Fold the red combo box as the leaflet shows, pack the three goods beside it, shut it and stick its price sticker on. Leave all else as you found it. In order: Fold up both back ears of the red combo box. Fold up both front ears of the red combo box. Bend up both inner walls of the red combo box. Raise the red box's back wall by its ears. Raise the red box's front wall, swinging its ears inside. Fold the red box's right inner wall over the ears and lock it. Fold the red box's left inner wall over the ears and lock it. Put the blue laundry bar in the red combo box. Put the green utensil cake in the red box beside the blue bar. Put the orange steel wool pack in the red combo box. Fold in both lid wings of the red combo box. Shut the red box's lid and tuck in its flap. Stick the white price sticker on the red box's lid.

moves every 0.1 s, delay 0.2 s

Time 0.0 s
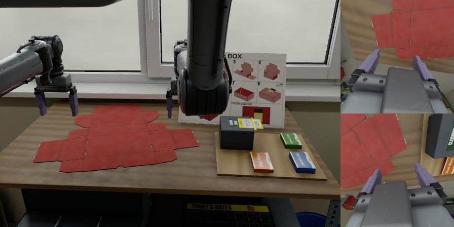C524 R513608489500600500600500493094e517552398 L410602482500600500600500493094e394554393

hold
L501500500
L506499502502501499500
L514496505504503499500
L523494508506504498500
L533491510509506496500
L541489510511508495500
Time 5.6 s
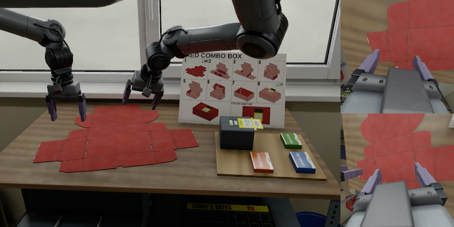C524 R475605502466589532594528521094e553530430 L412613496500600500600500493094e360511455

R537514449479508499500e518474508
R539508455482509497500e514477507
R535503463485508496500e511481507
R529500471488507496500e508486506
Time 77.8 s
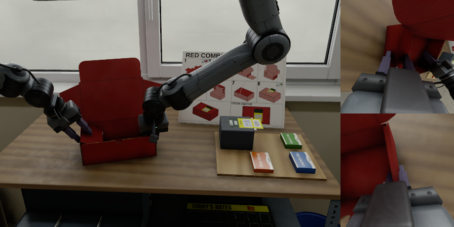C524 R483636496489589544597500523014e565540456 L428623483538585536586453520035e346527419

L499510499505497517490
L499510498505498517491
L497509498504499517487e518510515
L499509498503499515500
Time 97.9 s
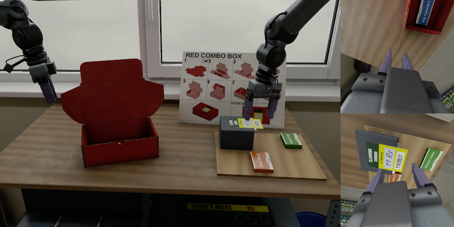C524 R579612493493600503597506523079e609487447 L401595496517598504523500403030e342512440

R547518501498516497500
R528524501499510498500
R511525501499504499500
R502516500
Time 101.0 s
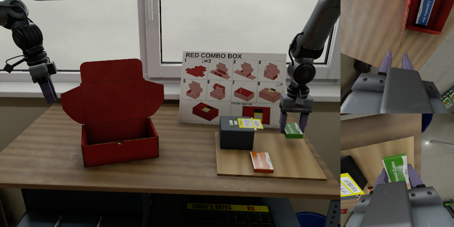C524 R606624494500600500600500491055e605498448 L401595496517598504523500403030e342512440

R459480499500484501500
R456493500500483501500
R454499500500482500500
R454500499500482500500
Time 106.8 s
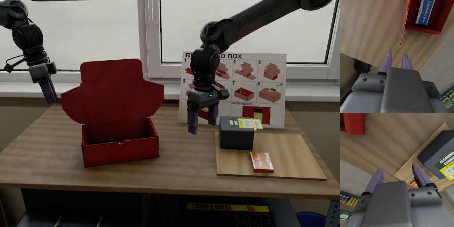C524 R529612473500600500577500564082e595505464 L401595496517598504523500403030e342512440

R550500485500527500500
R550501486500527500500
R548503486500526500500
R543512488500523500500
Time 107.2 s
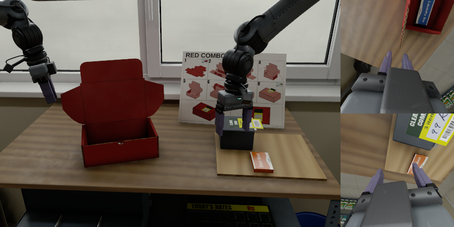C524 R554612466500600500597500522082e608487449 L401595496517598504523500403030e342512440

R534522490500518500500
R519526494500510500500
R507524497500504500500
R501515500
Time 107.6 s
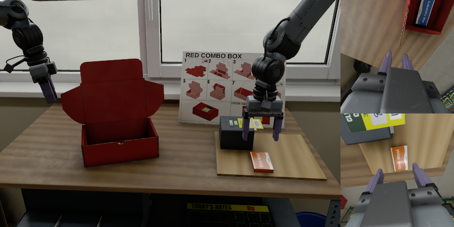C524 R571617462500600500600500492082e610483446 L401595496517598504523500403030e342512440

hold
R500500500
hold
hold
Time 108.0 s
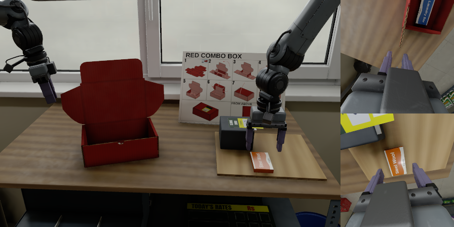C524 R573624462500600500599500489082e609488447 L401595496517598504523500403030e342512440

hold
R499510500
R499521500500499500500
R498527500
R498526500500499500471e491521508
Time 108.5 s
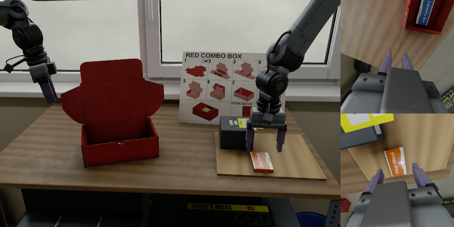C524 R573625462500600500599500489082e608490447 L401595496517598504523500403030e342512440

R499517500
R500508501
hold
hold
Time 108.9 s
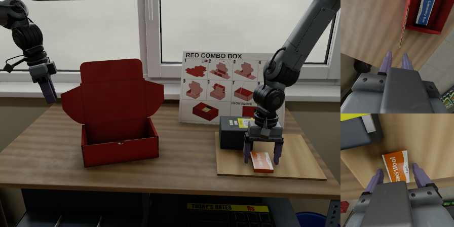C524 R572636462500600500600500490082e604498450 L401595496517598504523500403030e342512440

hold
R500500500
hold
hold
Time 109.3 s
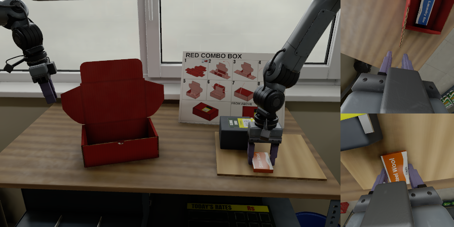C524 R572637462500600500600500490058e604499450 L401595496517598504523500403030e342512440

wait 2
R500488500
R500474500
R500460501
R496453501500498500500
R484457503500492500500
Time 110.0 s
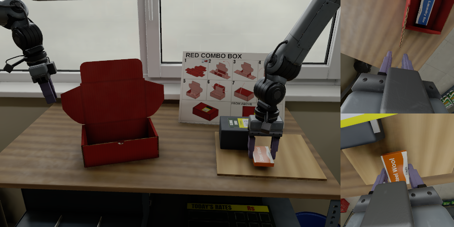C524 R572629462500600500600500490058e606494449 L401595496517598504523500403030e342512440

R472467507500486500500
R464481509499483500500
R462493509499482500500
R461499509500482500500
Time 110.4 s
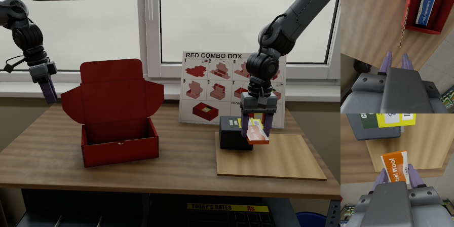C524 R563611463500600500600500505058e610483447 L401595496517598504523500403030e342512440

R461500509500481500500
R461500509500481500500
R461500509500482500500e483526523
R462500509500482500500e481525524
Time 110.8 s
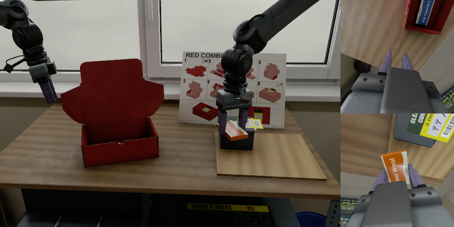C524 R546611467500600500594500534058e606492453 L401595496517598504523500403030e342512440

R462500510500482500500e478525524
R462501509500482500500e475525524
R462500509500482500500e473524525
R462500508500481500500
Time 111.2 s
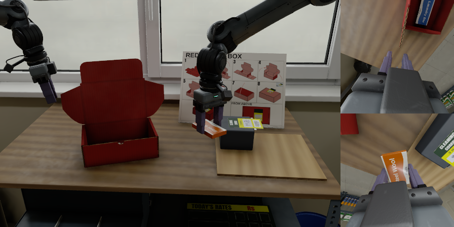C524 R528611471500600500581500559058e597504462 L401595496517598504523500403030e342512440

R462500509500481500500
R461500509500482500500
R462500509500482500500
R462500509500482500500
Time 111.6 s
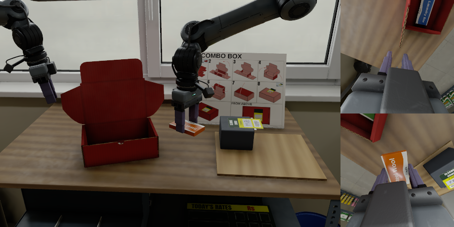C524 R511611474500600500561500579058e584514473 L401595496517598504523500403030e342512440

R462499509500482500500
R462499509500482500500e461507521
R462500509500481500500e459500525
R462500509500481500500e458496525
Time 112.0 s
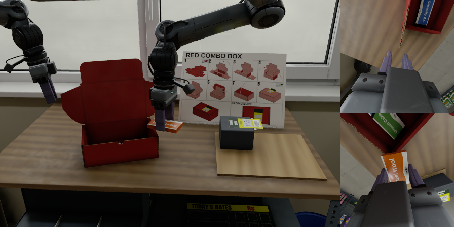C524 R494611477500600500536500593058e567521482 L401595496517598504523500403030e342512440

R462500509500482500500e459497521
R462500508500482500500e458493520
R462500508500482500500e457491518
R462500510500482500500e459493512
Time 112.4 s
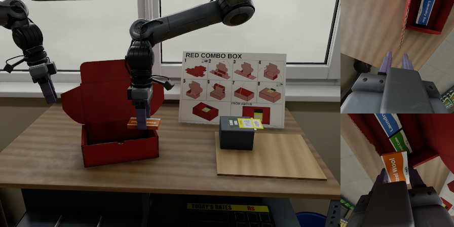C524 R477611481500600500508500600058e549520491 L401595496517598504523500403030e342512440

R464504509500483500500
R472518506500487500500
R483533503500492501500
R493539501501496501500
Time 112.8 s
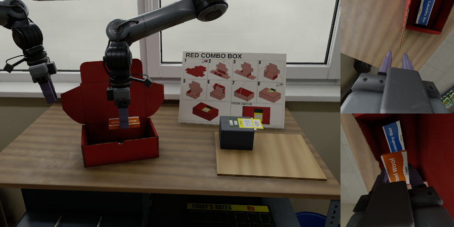C524 R460613484500600500481500598058e530518496 L401595496517598504523500403030e342512440

R499537500
R500529500
R501519500500500500515
R501509500
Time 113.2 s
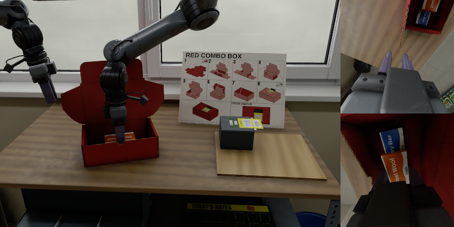C524 R457629485500600500476500597058e523523492 L401595496517598504523500403030e342512440

hold
hold
hold
hold
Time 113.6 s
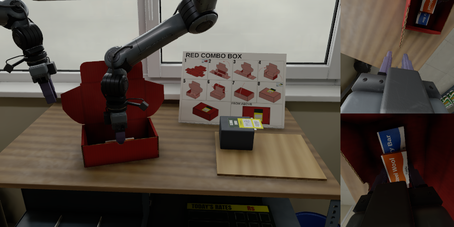C524 R457632485500600500475500597068e521525490 L401595496517598504523500403030e342512440

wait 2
R500490500
R500478500
R500466501
R503458501500500500460
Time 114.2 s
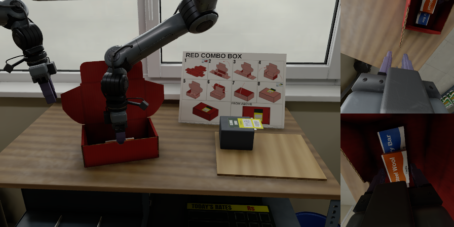C524 R457631485500600500476500597073e522525491 L401595496517598504523500403030e342512440

R515461505500502500460
R528470510499505500460
R538481513499506500460
R544488515500506500500
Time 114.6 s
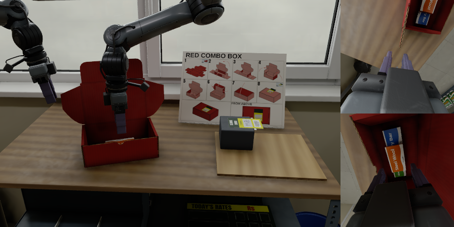C524 R460614486499600500477499597071e529519495 L401595496517598504523500403030e342512439

R546491515500507499500
R546492515500507499500
R545492515500507500500
R544491516499507501500
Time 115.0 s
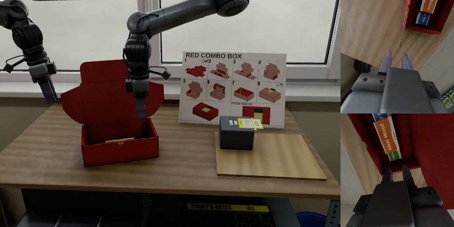C524 R478607493500600500487500599031e548514496 L401595496517598504523500403030e342512439

R541490520499504502500
R534488525500500503500e533479492
R520486530499493507500
R507485533499488510500
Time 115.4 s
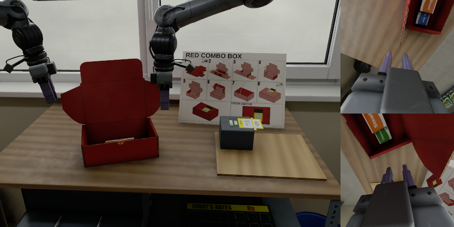C524 R497603501498600499496500600031e566507492 L401595496517598504523500403030e342512439

R499487530499488509500
R496490523500489507500
R496494512500493505500
hold
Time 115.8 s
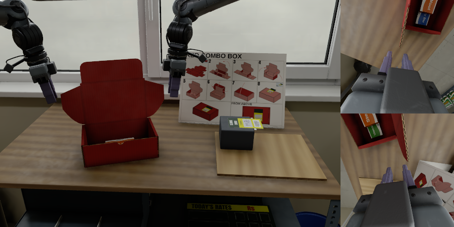C524 R502597515487599497482501598031e574500491 L401595496517598504523500403030e342512440

hold
hold
hold
hold
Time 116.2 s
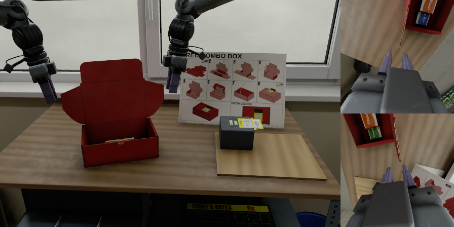C524 R501595518482598496475500597031e574499491 L401595496517598504523500403030e342512440

R500500501 L500500501
R500500502500501499500 L500500504 B498498502
R499500504 L499500507500501500500 B495496505
R500500504500502500500 L499501509 B492495508
R500500505 L498501511500502500500 B491494509
R500501506500502500500 L498500514 B490493510
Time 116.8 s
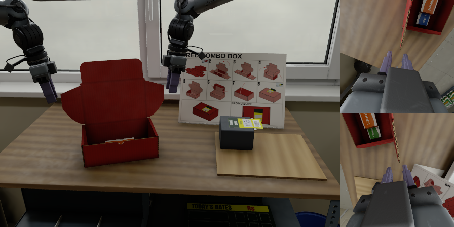C524 R501595518483599496476500597031e574499492 L401595497517598504523500403030e343512439

R500500508500502500500 L499499516500502500500 B489492511
R500500508500502500500 L499500515500503500500 B488492512
R500500507500502500500 L499501514 B489493511
R500500506500502500500 L499500513500502501500 B490494510
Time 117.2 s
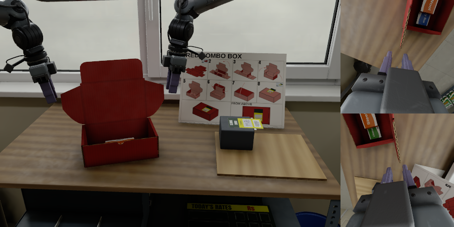C524 R501595518483598496476500597031e574499492 L401595496517598504523500403030e348512435

R500500506500502500500 L499499511 B492495508
R500500504 L500500508500501500500 B494496506
L499500505 B496497504
hold
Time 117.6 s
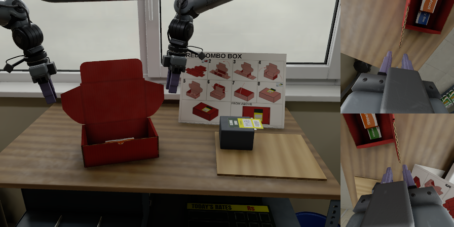C524 R501595518483598495476500597031e574499492 L401595496517599504523500403030e353512432

R500500500
L500500501
hold
hold
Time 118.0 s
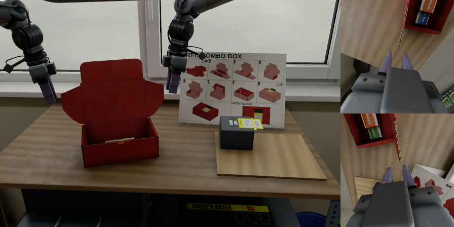C524 R501595517483598495475500597031e574499492 L401595496517598504523500403030e354512431

R499500500 L501500500
R493500500499500500500 L508500501499500500500e504497507
R486500500497500499500 L516500501497500500500e508494515
R478499501496501499500 L524500502496500499500e513492522
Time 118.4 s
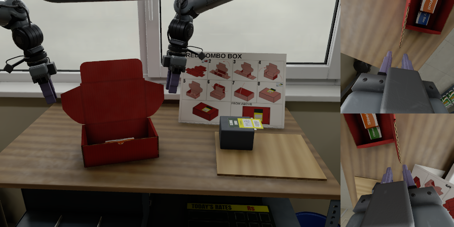C524 R500595517483598495475501597031e574499492 L401595496517599504524500403030e354512431

R473500501495501499470 L528500502495500499470e517490525
R477500500496500499500 L525500502495500499500e517490523
R483500500497500499500 L518500502496500499500e513492518
R491500500 L510500501e507495510
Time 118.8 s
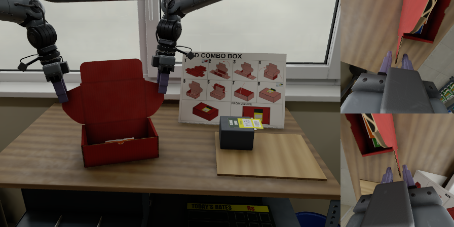C524 R490595516485598489476507597031e564501495 L412595498519598498523493403030e359508440

hold
hold
R500500500500501500500 L500500499500499500500
R500499499500505500500 L500500498500495501500
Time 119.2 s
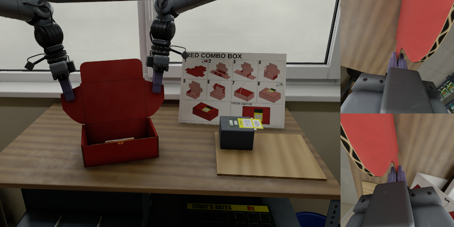C524 R487595516486598487476509597007e559501497 L416595499519598495523491403007e362506445

R500499497500510500500 L501500496500490501500
R500499494500518499500 L502500494500482502500
R499499492500524498500 L503499492499475502500
R498499490500529498500 L504499491499471503500
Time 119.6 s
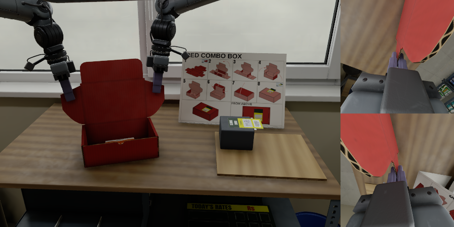C524 R487595515485598489488509599007e560502496 L416595498519598498535491407007e361506444

R497499489500533497500 L506499491499468503500
R495499489500534497500 L507500491499467503500e500500500
R494499490500534497500 L508500492499466504500e503498504
R492499492500533497500 L509499494499466503500e506498507
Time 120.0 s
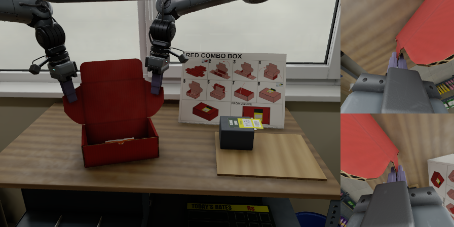C524 R487595511486599497534508594007e564505493 L418595494515599504573492432007e359510440

R492499493500533497500e489501505 L510500494499467503500e509497510
R490499493500533497500e485491512 L511500496499467503500e512492515
R490500495500533497500e481491513 L511500497499467503500e514489519
R490500496500531497500e481496510 L511500499499469502500e516495516
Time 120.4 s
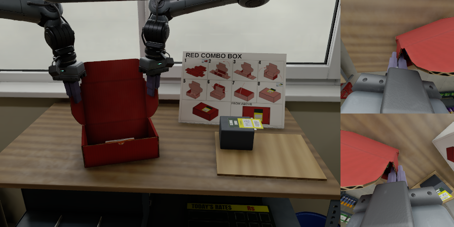C524 R484595507491599504576504565007e561508493 L423595491506599509597496478007e361508443

R492500496501527498500e483496509 L510500499500473502500e515507507
R494503491508521500500e492500503 L508503494507479502500
R497505487515515502500e501509495 L507505488515485502500
R498506484516510503500e506516489 L505506485516490501500
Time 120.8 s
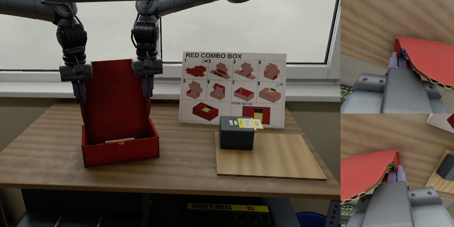C524 R481595505497599510597500525007e553505497 L427595491497599510597500522007e367507449

R499506487514505503500e506516488 L504507488514494501500
R500507488515501503500e509516487 L503508488515499501500e494514484
R501509487516498502500e514518483 L503509487516502502500e489516477
R502509486516496501500e515509487 L502510486515504503500e487507483
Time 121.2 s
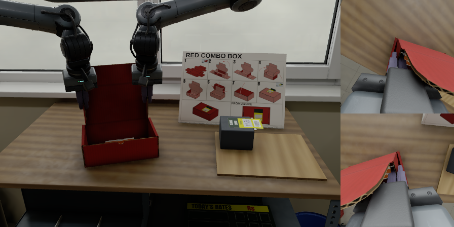C524 R481597499494594534599502513007e555511493 L430597486490594533594498535007e367512445

R502509488514495500500e505491504 L502509488514505503500e491488502
R501508491513494500500e488477520 L501509490513506504500e504475524
R501508492513493499500e469473528 L500509491512507504500e521470537
R503507493510494498500 L500508493509506504500e530476537
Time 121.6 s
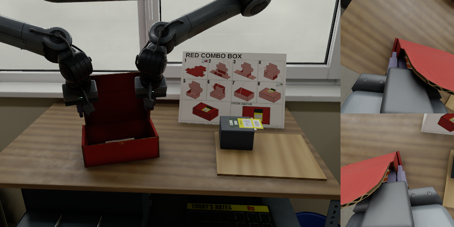C524 R482601493488583555598502518007e559513490 L430601481485583554595497530007e363514439

R502506496508495498519 L499506495507506504500e531484528
R502504499505496499500 L499504498505504503500e520492516
R501501500 L499502500e508498505
Le501500500
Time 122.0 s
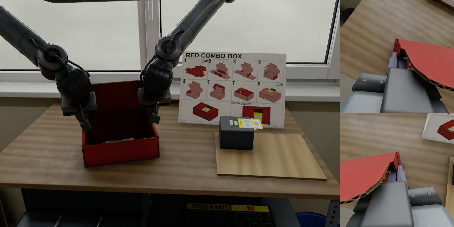C524 R484604491483573566597499526007e544504499 L430604478485573566598501521007e372503455

R500500500
hold
hold
hold
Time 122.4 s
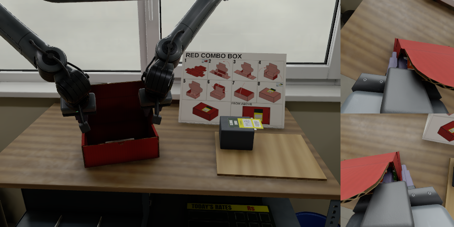C524 R484604491483573566596499527026e541503500 L430604478485573566598501521007e373503457

hold
R501493494
R502484486500500500540
R508473481498503501540
R514463480494506503540
R516467487493507504540 L501501501500500500500
